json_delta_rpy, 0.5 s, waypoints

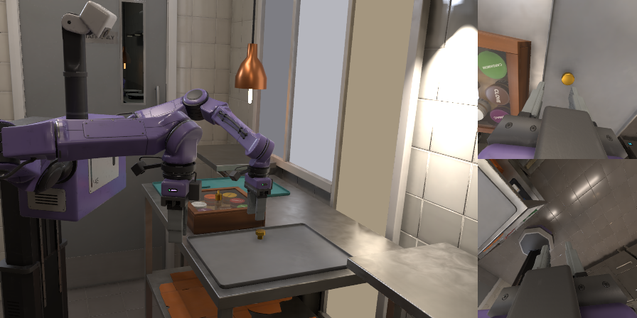R 454 -354 196, 0 0 -100, 6 -100 0, 32. L 569 130 82, -1 0 -100, 52 -85 0, 50. Base. Camera 695 -1203 561, -14 97 -22, 99 15 4

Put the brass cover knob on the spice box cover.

{"right": {"position": {"x": -0.5, "y": 0.3, "z": 0.3}}, "left": {"position": {"x": 18.7, "y": -17.6, "z": -20.1}, "rotation": {"roll": -0.2, "pitch": -0.6, "yaw": 0.0}}}
